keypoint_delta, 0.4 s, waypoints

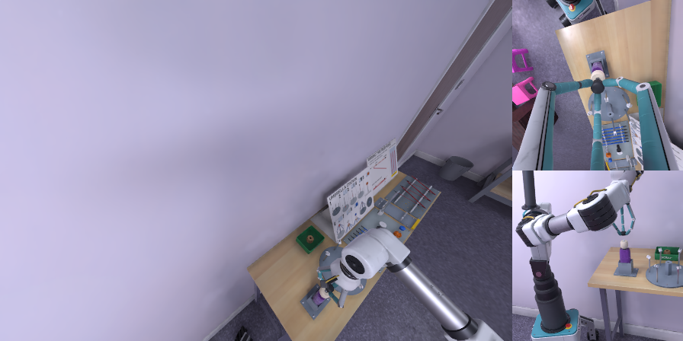R 265 739 164, 0 100 -1, 13 1 99, 21, tips 0 -17 198, 14 9 198, -15 9 199. Base. Camera 969, 0 68 73, 100 1 0

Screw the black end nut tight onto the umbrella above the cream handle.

R500526500502501516498501486t500517494i478488490m522487490 B500500500
